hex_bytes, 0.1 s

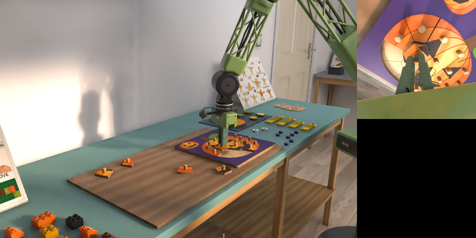R 169 460 1235, 0 100 1, -40 -1 92, 11. Base. Camera 497, 0 28 96, 100 0 0

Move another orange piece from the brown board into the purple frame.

80080080E8008007F3EC8800800800
